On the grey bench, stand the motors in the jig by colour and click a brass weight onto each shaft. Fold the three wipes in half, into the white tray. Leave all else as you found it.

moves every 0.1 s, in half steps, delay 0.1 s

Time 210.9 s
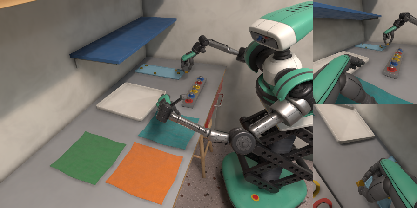C534 R544664591500600500400500496004t515533624i516560625m506545562r490543555l478542550e643650612 L514661483542574552543535417096t515512623i521394624m504394625r488393622l472396602e578659417

R538494433500476502500
R538498433502478504500t503528487i505471486
R538504435502480504500t503525489i504474488e521516489
R534508442502484506500t502517494i502482493
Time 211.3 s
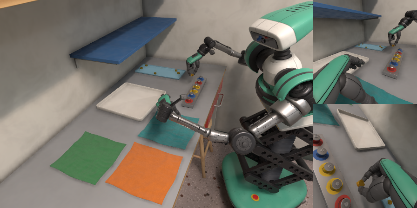C534 R551664578497600501402497481004t515533623i516560625m506545562r490543555l478542550e646654609 L514661483542574552543535417096t515512623i521394624m504394625r488393622l472396602e578659417

R529512450502486506500t502513496i502485495
R522514463502490506500t502514496 L500500500
R514512475502494504500
R509510485
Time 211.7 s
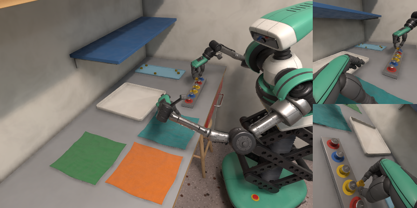C534 R556666570493600503404494474005t516532624i516560625m506545562r490543555l478542550e651658606 L514661483542574552543535417096t515512623i521394624m504394625r488393622l472396602e578659417

R504506494
hold
R500500500
hold
hold
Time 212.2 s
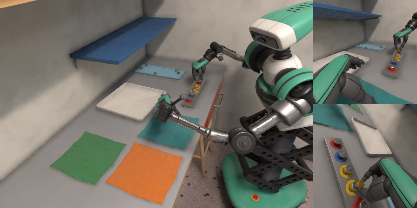C534 R556667570492600503404494473005t516532624i516560625m506545562r490543555l478542550e651658606 L514661483542574552543535417096t515512623i521394624m504394625r488393622l472396602e578659417

R500500500
R500502502
R498504504500500498500
R498506504500500496500
R498508504498500496500
R500508502
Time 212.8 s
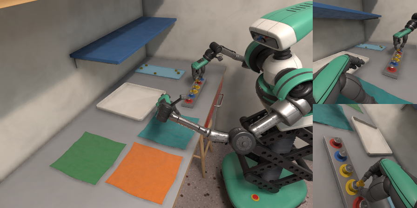C534 R556668570494600503404495473005t516532624i516560625m506545562r490543555l478542550e651658606 L514661483542574552543535417096t515512623i521394624m504394625r488393622l472396602e578659417

R500506502500500498500
hold
R500500500
hold
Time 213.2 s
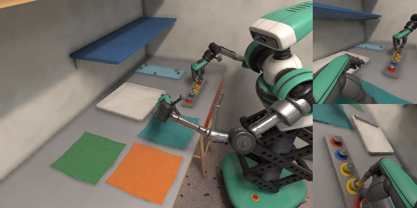C534 R556670571495600503404496473005t516532624i516560625m506545562r490543555l478542550e651658606 L513661483542574552543535417096t515512623i521394624m504394625r488393622l472396602e578659417

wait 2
R500500500
R500502500
R500504500
hold
R502504500
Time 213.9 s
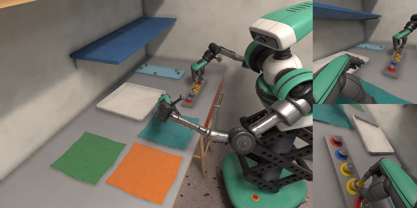C534 R556670571495600503404496473005t516532624i516560625m506545562r490543555l478542550e651658606 L513661483542574552543535417096t515512623i521394624m504394625r488393622l472396602e578659417

R502504500
R500504498
hold
R500500500
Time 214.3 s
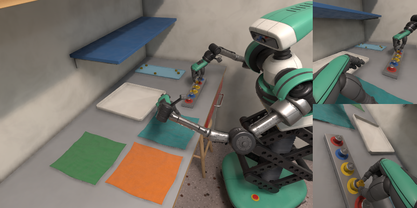C534 R556671570495600503404496473005t516532624i516560625m506545562r490543555l478542550e651658606 L514661483542574552543535417096t515512623i521394624m504394625r488393622l472396602e578659417

hold
hold
hold
R500502500t503515495i502486495
R500504500
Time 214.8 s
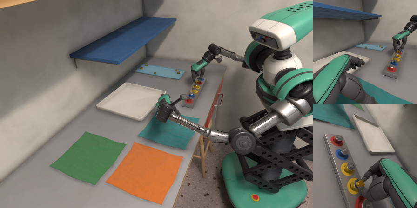C534 R556671570495600503404496473005t516532624i516560625m506545562r490543555l478542550e651658606 L514661483542574552543535417096t515512623i521394624m504394625r488393622l472396602e578659417

R502504500
R502504500
R500504500
R500504500
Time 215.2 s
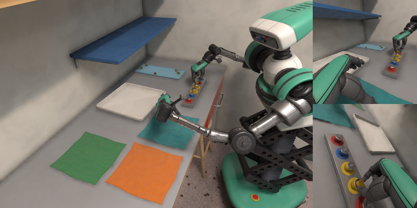C534 R556672570495600503404496473005t517532624i516560625m506545562r490543555l478542550e652659606 L514661483542574552543535417096t515512623i521394624m504394625r488393622l472396602e578659417

hold
R500502500
Rt500515495
R500502500t500517494i502484494
Rt501520493i503480492
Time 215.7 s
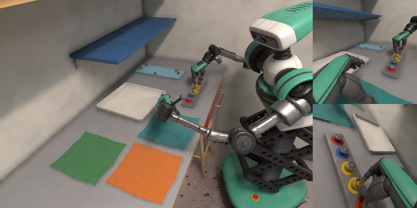C534 R556672571495600503404496473005t517533624i516560625m506545562r490543555l478542550e652659605 L514660483542574552543535417096t515512623i521394624m504394625r488393622l472396602e578659417

Rt501523491i504477490
Rt502526489i505474488
R500504500t503531486i505470484
Rt507532486i501468483
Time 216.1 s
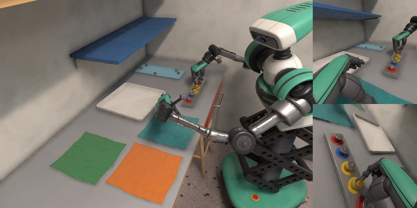C534 R556673571495600503404496473000t513536623i518557624m506545562r490543555l478542550e652659605 L514661483542574552543535417096t515512623i521394624m504394625r488393622l472396602e578659417

R502504498t509530486i504471485
R502504496t507519491i504481490
Rt508519491
R502504496t505493505i498510505m500499512r500497511l501497509
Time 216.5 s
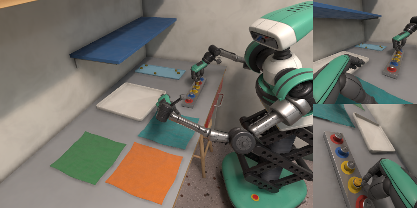C534 R556673571495600503404496474000t509547619i518544620m506545562r490543555l478542550e652659605 L513661484542574552543535417096t515512623i521394624m504394625r488393622l472396602e578659417

Rt506494505i498509505
Rt507496505i498508505
Rt507500502i499505503
R500500498t508504500i500502501
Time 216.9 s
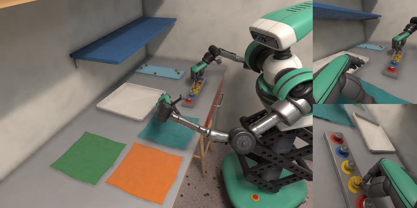C534 R556673571495600503404496474000t508544623i518546623m506544574r490540566l479539559e653659605 L514660484542574552543535417096t515512623i521394624m504394625r488393622l472396602e578659417

Rt509517493i503488494m500500498r500500498l500501498
R500500498t510527485i505478486m500500497r500500497l501500497
Rt510528483i506476484m500500497r500500497l501500497
Rt510525485i507478485m500500497r500500497l501500497
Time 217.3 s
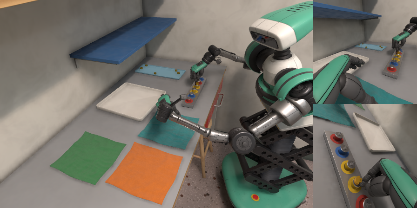C534 R556674571496600503404496473000t509554618i519538618m506544571r490540563l479539557e653659605 L513661483542574552543535417096t515512623i521394624m504394625r488393622l472396602e578659417

Rt508517491i504488492m500500497r500500497
R500498502t507509497i503496498m500500497r500500497l500500498
R498500506t506501501i502504501m500500497r500500497l500500498
R499498508t505494504i501511504m500500497l500500498
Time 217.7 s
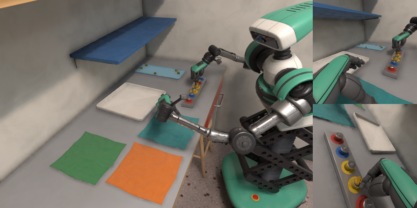C534 R556673572495600503404496473000t508552619i519538618m506545569r490540560l479539554e653659605 L514660483542574552543535417096t515512623i521394624m504394625r488393622l472396602e578659417

R499498508t504491505i501513505m500500497r500501497l500501498
R498492506m500500497r500501498
R498486506m500499498r500502500l500501500
R498480504t502494502m500499500l500501502
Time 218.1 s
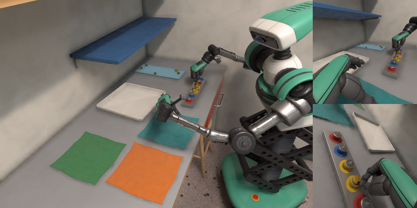C534 R555672573495600503404496473000t509549622i520545621m506545566r490541558l479540552e652659605 L514661483542574552543535417096t515512623i521394624m504394625r488393622l472396602e578659417

R500478502i501506503r500500501l500500501
R502476500t502493502i501507503m500500502r500500502l500500502
R502478498t502490503i501509503m500500502r499500503l501499504
R500484496t502484503i500514503m500500506r500499504l500499503
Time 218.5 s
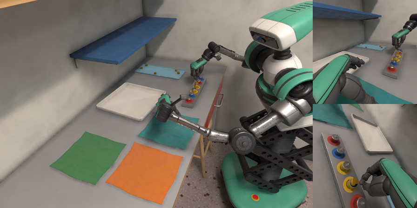C534 R555668573495600503404496473000t510544623i521551623m506545567r490541560l479540555e650658607 L514661483542574552543535417096t515512623i521394624m504394625r488393622l472396602e578659417

R500490498t501480502i499518502r500500502
Rt501482501i498517501m500499505r500500502l500500502
Rt502489500i498511500m500499503r500500502
Ri498505500
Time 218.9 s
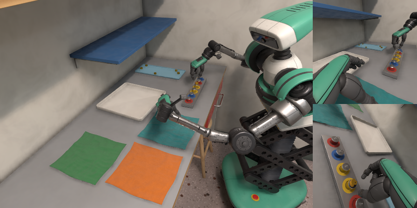C534 R555667573495600503404496473019t511523625i519570625m506544573r490541563l478540558e650657607 L514661483542574552543535417096t515512623i521394624m504394625r488393622l472396602e578659417

Rt502499499i498501500r500500502l500500501
Ri498500500r500500502l500500501
R498498502500502500500i498499500
R493498510500506498500t501500500r500499501
R484496525500510498500i499499500l501499501
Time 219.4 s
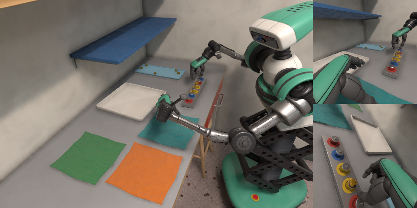C534 R555666573496600503403496474020t513522624i517571625m506543574r490541566l478540559e649656607 L514661483542574552543535417096t515512623i521394624m504394625r488393622l472396602e578659417

R473496542498518496500t501501500
R464498558496524496500t501501500i499499500
R461500573496530496500
R459502583498534498500
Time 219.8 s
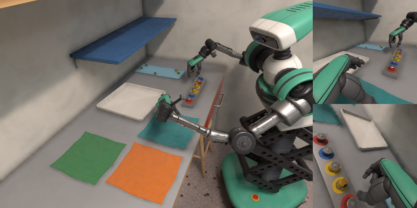C534 R549666582499600501401499487019t514523624i516571625m506543574r490540566l479539560e645653610 L513661483542574553543535417096t515512623i521394624m504394625r488393622l472396602e578659417

R464506591500536498500
R466510594500536500500
R470510596500536500500
R472512596502538500500
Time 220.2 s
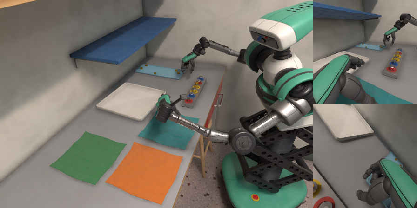C534 R542668600500600499401500512019t515523624i515570625m506543574r490540566l479539560e643650611 L513661483542574553543535417096t515512623i521394624m504394625r488393622l472396602e578659417

R472512596502538500500
R472512596502538502500
R472512594502536502500
R474514592502534502500e479466513
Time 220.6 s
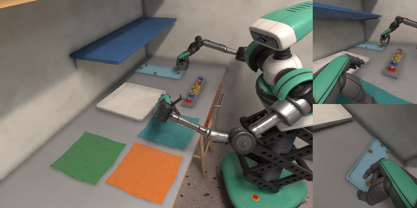C534 R536671619500600499407501537019t515523624i515570625m506543574r490540566l479539560e639646613 L513661483542574552543535417096t515512623i521394624m504394625r488393622l472396602e578659417

R475516584502530502500e479466511
R479520574502526502500
R482524557502518502500
R485528545502510500500
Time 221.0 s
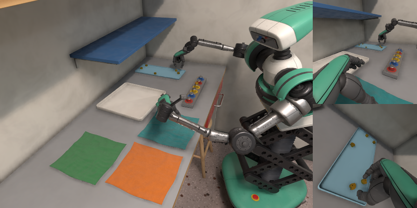C534 R531674635500600500416500554019t515523624i515570625m506543574r490540566l479539560e634641615 L513660483542574552543535417096t515512623i521394624m504394625r488393622l472396602e578659417

R486526531500504500500
R489520521500502500500
R493514510
R496508506
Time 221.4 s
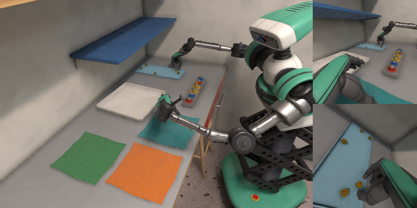C534 R528680641501600500418501557019t515523624i515570625m506543574r490540566l479539560e631641614 L513661483542574552543535417096t515512623i521394624m504394625r488393622l472396602e578659417

hold
hold
hold
R502502500500496502500
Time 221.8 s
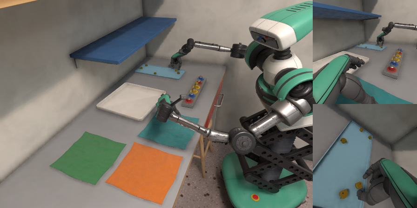C534 R527680641500600500418500557019t515523624i515570625m506543574r490540566l479539560e631642614 L513661483542574552543535417096t515512623i521394624m504394625r488393622l472396602e578659417

R502504500500494502500
R502510498500494502500
R500512498
R500516500
